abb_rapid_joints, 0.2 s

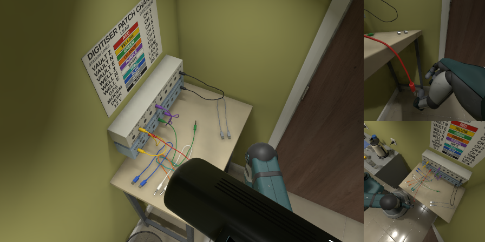R joints -31 81 127 -84 58, 384 234 744, 15 68 -71, 98 -20 2, 22, tips 17 21 106, 17 72 108, 7 44 74. Torso joints 713. Base. Camera -107 192 2004, 49 29 -82, 46 -89 -4
MoveAbsJ [-30.7,81.2,126.8,-83.9,57.7], vmax, fine, tool0;
g_MoveTo 21.7;
Set_thumb [16.5,21.1,106.4];
Set_index [16.5,72.0,108.1];
Set_middle [6.5,43.5,73.9];
Set_torso [712.6];
Set_base [0.0,0.0,0.0];

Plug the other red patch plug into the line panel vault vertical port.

MoveAbsJ [-32.5,80.8,125.2,-81.1,50.9], vmax, fine, tool0;
g_MoveTo 21.6;
Set_thumb [16.5,20.9,106.4];
Set_index [16.3,72.0,108.0];
Set_middle [6.5,43.5,74.0];
